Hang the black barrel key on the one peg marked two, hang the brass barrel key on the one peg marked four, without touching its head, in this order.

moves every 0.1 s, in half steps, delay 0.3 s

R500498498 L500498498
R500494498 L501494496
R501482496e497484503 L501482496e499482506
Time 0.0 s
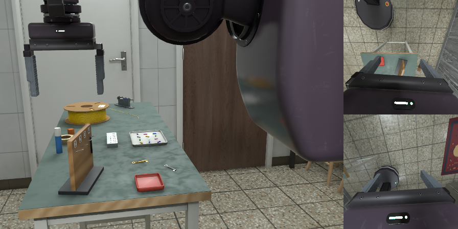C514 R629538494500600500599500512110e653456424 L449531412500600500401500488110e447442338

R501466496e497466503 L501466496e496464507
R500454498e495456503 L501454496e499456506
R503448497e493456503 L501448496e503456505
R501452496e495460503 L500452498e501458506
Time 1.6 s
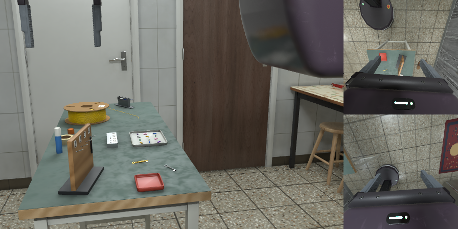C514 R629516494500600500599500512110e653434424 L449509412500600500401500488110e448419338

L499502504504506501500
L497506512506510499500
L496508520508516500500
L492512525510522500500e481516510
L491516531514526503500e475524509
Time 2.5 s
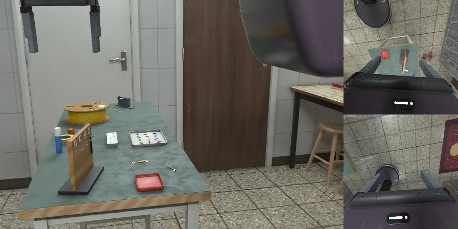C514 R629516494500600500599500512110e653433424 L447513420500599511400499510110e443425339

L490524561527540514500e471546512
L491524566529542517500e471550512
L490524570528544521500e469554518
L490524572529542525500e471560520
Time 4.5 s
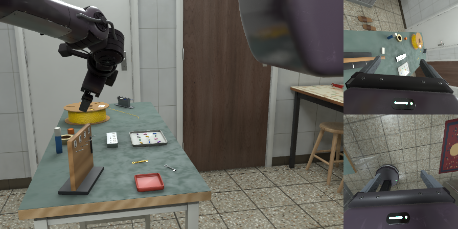C514 R629515494500600500599500512110e653433424 L444543482457556571528433569110e429490366

L526512496474500531500e530544540
L527512492473498527500e526538539
L525508489474498523500e528534537
L523504489475498519500e527530533
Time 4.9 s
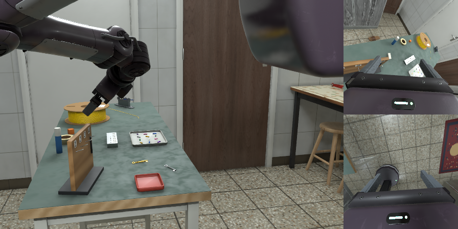C514 R629515494500600500599500512110e653433424 L449548483443554561544457579110e435501374

L523504487476498515500e526526529
L522502486479498512500
L519504488481498510500
L517502489484498507500
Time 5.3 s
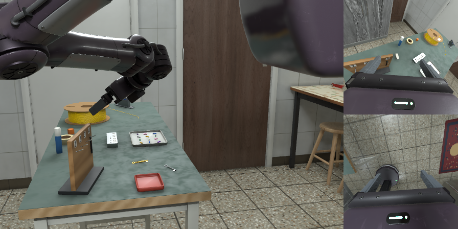C514 R629515494500600500599500512110e653433424 L454550481433555549548481586110e441507380

L512500491488498506500e513508517
L508500492491500504500e507502514
L503498495
hold
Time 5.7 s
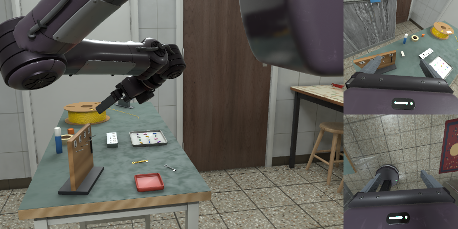C514 R629516494500600500599500512110e653433424 L459551479429557541547497588110e445511384

hold
hold
hold
hold
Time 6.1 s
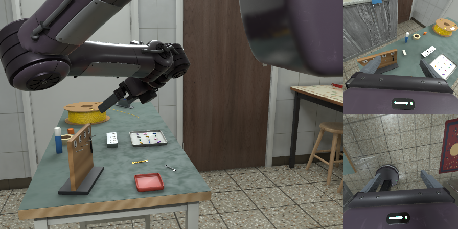C514 R629516494500600500599500512110e653433424 L459551478428557539548500588110e445511384

hold
L501498496
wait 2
L498498498
L498500498500498500490
L498510498501496504500
L498522498502494509463
L495538497503486513500
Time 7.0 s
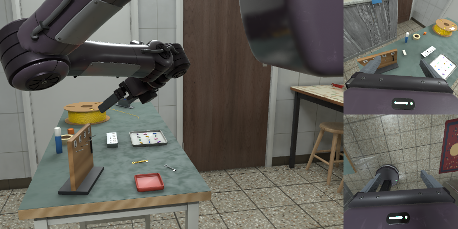C514 R629516494500600500599500512110e653433424 L459551478428557539547500588110e445511384

L491554496504480517460
L486560497505476522463
L482560498506476526460
L480554498508476527470
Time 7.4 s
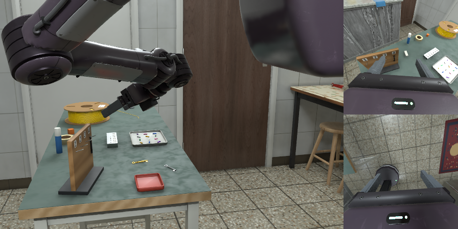C514 R629515494500600500599500512110e653433424 L458558478420551533540502592071e448509392

L478550497508476527480
L476542497508478527500
L478534497507480524500
L482524498504484517500
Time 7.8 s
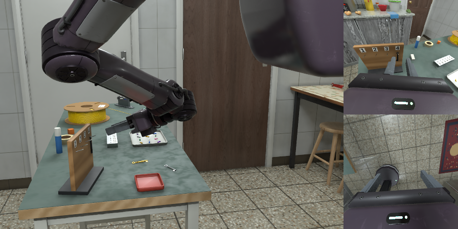C514 R629516494500600500599500512110e653433424 L454571478407532519521503598016e460512404

L489514495504490509500
L493506494503496505500
hold
hold
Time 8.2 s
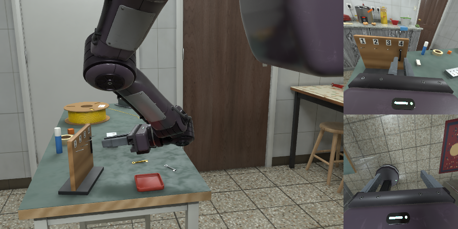C514 R629516494500600500599500512110e654433423 L450579478401515507507501600015e473516409

hold
L492498498
L486500499
L476502499
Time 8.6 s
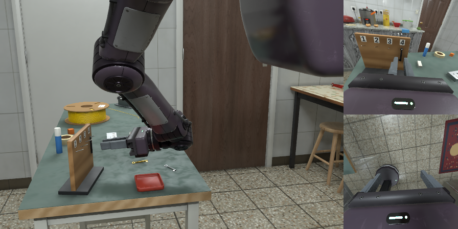C514 R629515494500600500599500512110e654433423 L449579478401513506506500600015e474516409

L469504499
L469504499
L476502499
L484498496
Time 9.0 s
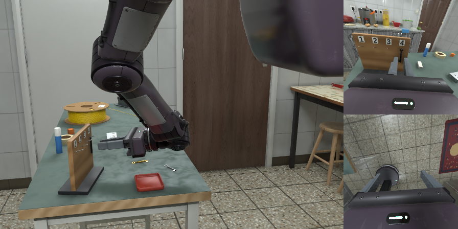C514 R629516494500600500599500512110e653433423 L446580478401513506506500600015e473516409

L490498498
hold
hold
hold
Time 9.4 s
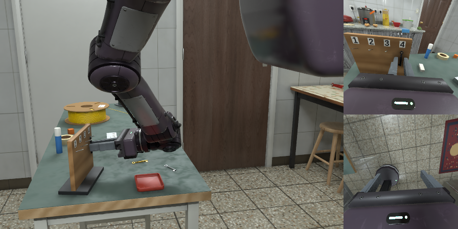C514 R629516494500600500599500512110e653433423 L441580479401513506506500600015e472516408

L499498496500500500484
hold
hold
hold
L500498498
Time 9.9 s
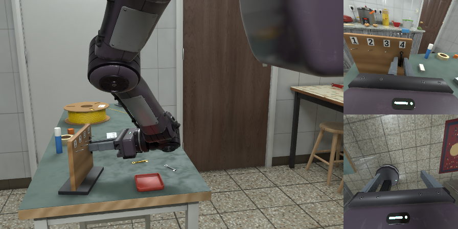C514 R629516494500600500599500512110e653433423 L441581479401513506506500600015e472516408

hold
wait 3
L503496497
L507494497
L511492496
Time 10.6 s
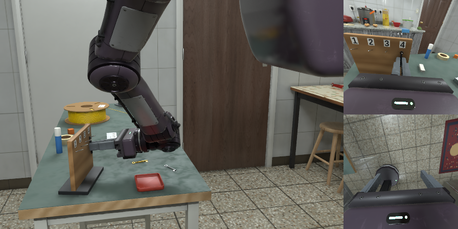C514 R629516494500600500599500512110e653433423 L441581479401513506506500600004e472516408

L517490496
L522488495
L525488491500500498500
L524490485499500496500
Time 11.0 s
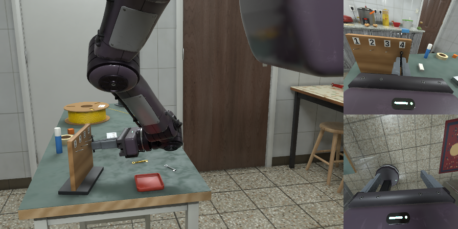C514 R629516494500600500599500512110e653433423 L444579479401514506506500600004e472515408

L517492471500500492500
L510494455501498488500
L503496443499498485500
L498498438499500485500
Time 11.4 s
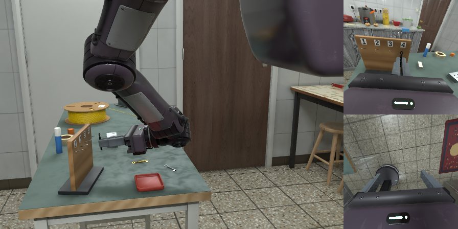C514 R629516494500600500599500512110e654433423 L449577475402517506506500600004e468515406

L490500442499500487500
L487502456498500491500
L490502473499498496500
L493502486500498498500
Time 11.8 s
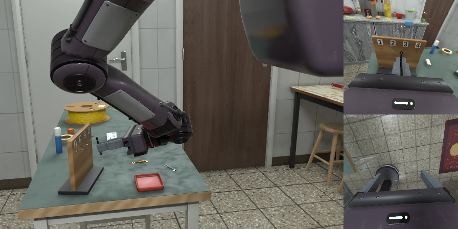C514 R629515494500600500599500512110e653433423 L449577463404528506506500600004e456514397

L495500493
hold
hold
hold
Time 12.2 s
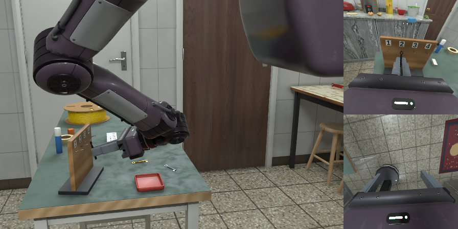C514 R629516494500600500599500512110e653433424 L447578459405531505506500600004e453514394

hold
L498500498
L496500499
L492502500
L488504499
L484504498
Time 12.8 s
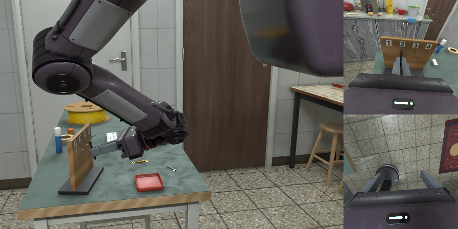C514 R629516494500600500599500512110e653433424 L447578459405530505506500600004e453514394

L484504498
L486504499
L488504499
L492502498
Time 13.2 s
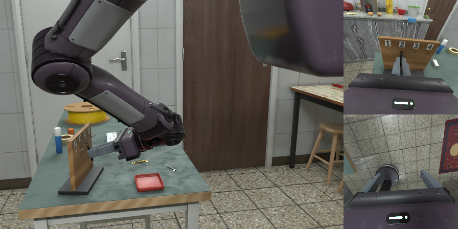C514 R629516494500600500599500512110e653433424 L444579460405530505505500600004e452514393

L497500497
hold
hold
L500498498500500498512
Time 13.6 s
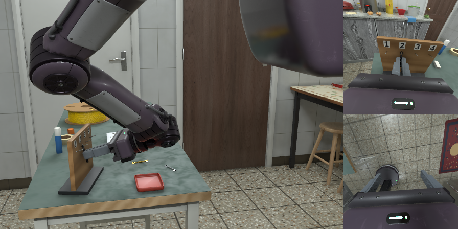C514 R629516494500600500599500512110e653433424 L442580460405530505506500600004e452514393

hold
hold
hold
hold
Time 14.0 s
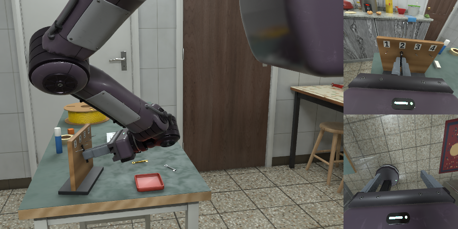C514 R629516494500600500599500512110e653433424 L442580460405531505506500600004e452514392

hold
hold
hold
hold
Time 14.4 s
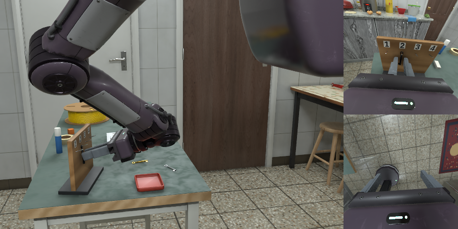C514 R629516494500600500599500512110e653433424 L441580460405531505506500600016e452514392

L505500497
L511500498500500500503
L519498498501500494500
L524496501505498487500
L528496504507496479500
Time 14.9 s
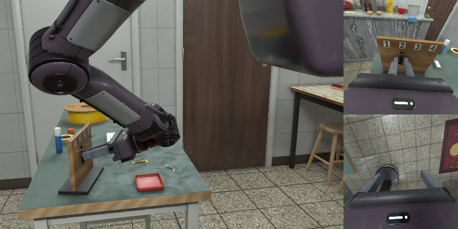C514 R629516494500600500599500512110e653433424 L442580460405531505506500600016e452514393

L530498511507496471500
L531498519509496467500
L533500528509494467500
L533502534508492467500
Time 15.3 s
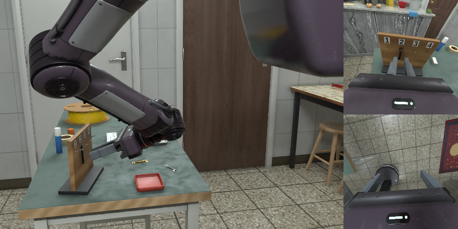C514 R629516494500600500599500512110e653433424 L448580461410543505503496600019e453516390

L534504541508492465500
L535506545508492465500
L534506547508490467500
L532508548508490467500
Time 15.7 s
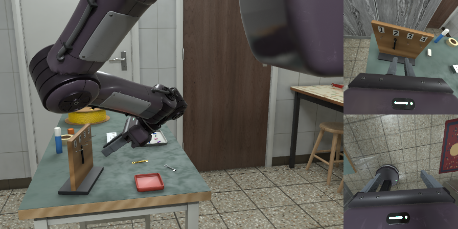C514 R629515494500600500599500512110e653433424 L455580468424565504496489599019e459523387

L532510548508490465500
L530514548506490466500
L528514547506490466500
L527514543504490466500
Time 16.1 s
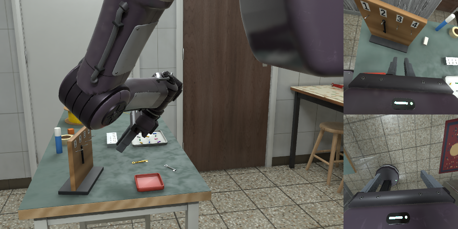C514 R629516494500600500599500512110e653433424 L463582479443582503485487598019e472529391

L524516538504488466500
L521518534504488466500
L516518528502488466500
L510518519501488469500
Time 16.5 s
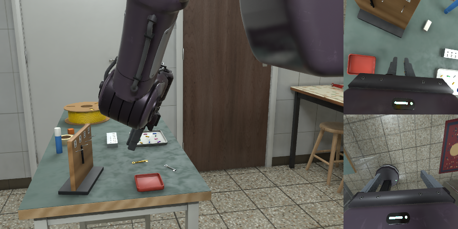C514 R629516494500600500599500512110e653433423 L469586490467594501473490596019e484529399

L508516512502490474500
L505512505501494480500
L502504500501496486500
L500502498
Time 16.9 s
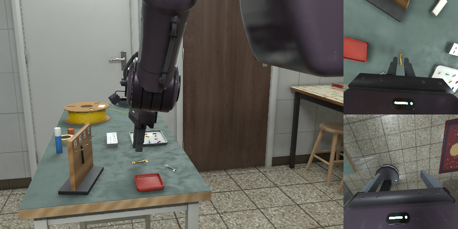C514 R629516494500600500599500512110e654433423 L472591496491600500462497593019e490524407

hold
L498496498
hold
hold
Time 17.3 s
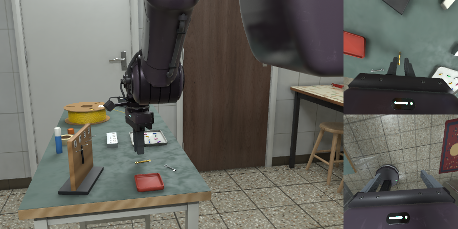C514 R629516494500600500599500512110e654433423 L473592497500600500460500592019e491523408

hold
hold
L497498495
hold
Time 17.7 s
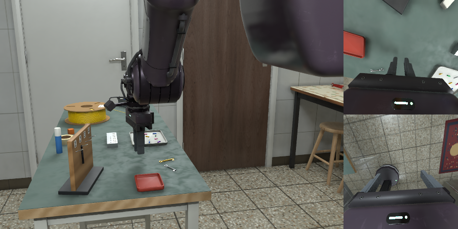C514 R629516494500600500599500512110e654433423 L473592497500600500460500592019e491523408

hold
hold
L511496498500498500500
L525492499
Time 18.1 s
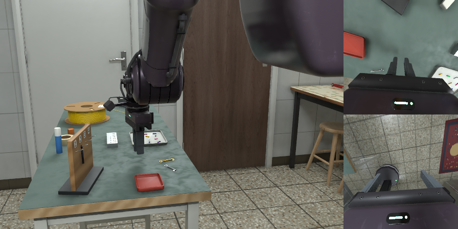C514 R629516494500600500599500512110e654433423 L473592497500600500460500592019e491523408

L545492502500498500500
L562494506500496500500e531490515
L570498506500494500500
L569500505
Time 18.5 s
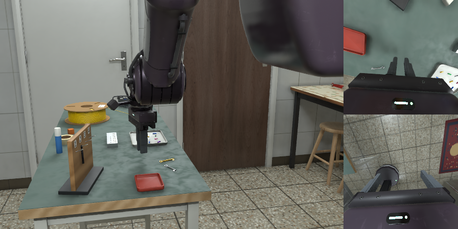C514 R629516494500600500599500512110e654433423 L478591498500600500459500591019e493524408

L549502503500498500500
L528502502500498500500
L513502499
hold
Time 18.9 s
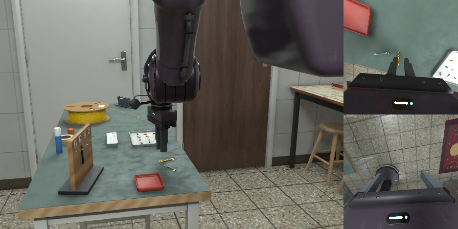C514 R629516494500600500599500512110e654433423 L493592500500600500456500590019e500523410

hold
hold
L499504496500498500500
L499512496500494500500
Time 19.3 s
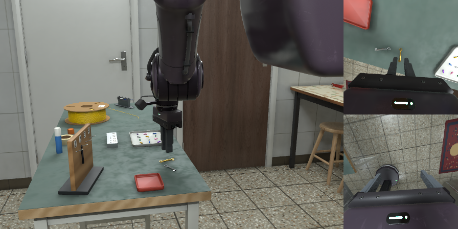C514 R629516494500600500599500512110e654433423 L494592500500600500455500590019e500522410

L501522496500492498500
L503528497500492498500
L501526496500494500500
L501520496502496500500
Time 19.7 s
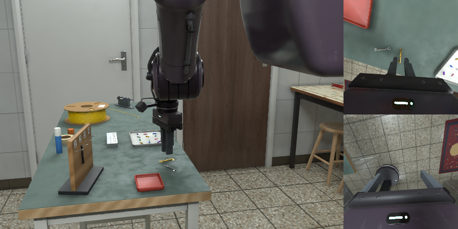C514 R629516494500600500599500512110e654433423 L495595500500600500452500588019e501521411

L499512496502498500500
L499504496
hold
hold
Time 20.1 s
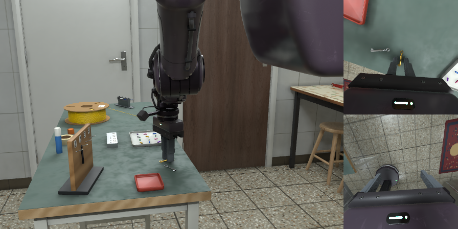C514 R629516494500600500599500512110e654433423 L495600500500600500449500586019e501520413

L499500496500500500481
hold
hold
hold
hold
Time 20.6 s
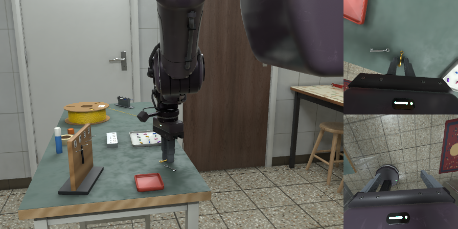C514 R629516494500600500599500512110e653433423 L495600500500600500449500586019e501519413

hold
hold
hold
L497494495
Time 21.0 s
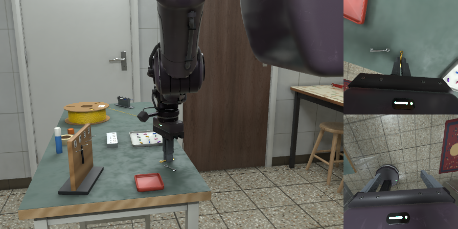C514 R629516494500600500599500512110e653433423 L495600500500600500449500586004e501519413

L497488495
L495478495501502506500
L494470492501506513500
L490468490499510520500
L484468488500512529500
L479470485499512533500
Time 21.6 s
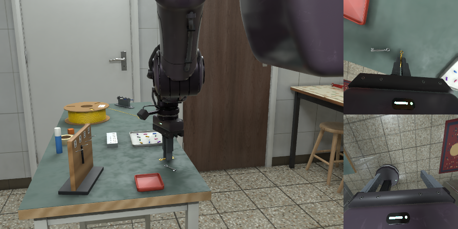C514 R629516494500600500599500512110e654433423 L495597500497600500450498587004e501522410

L473472482499514533500
L466472478497514532500
L463472475497512532500
L457472474496512534500
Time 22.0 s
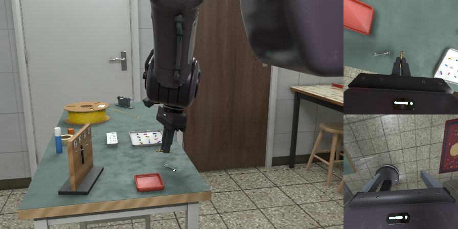C514 R629516494500600500599500512110e654433423 L491591498475597501460488591004e496525407

L453474473494514534500
L451476472494512534500
L449478470494510534500
L445480469492510533500
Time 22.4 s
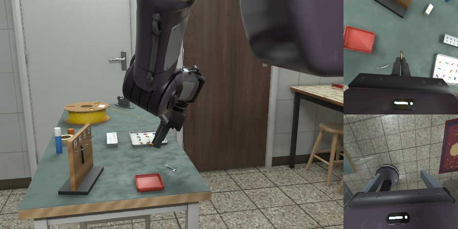C514 R629516494500600500599500512110e654433423 L483585493451587503474482595004e485525404

L445480471491510533500
L445482471491510533500
L447484474491510533500
L448490474490508535500
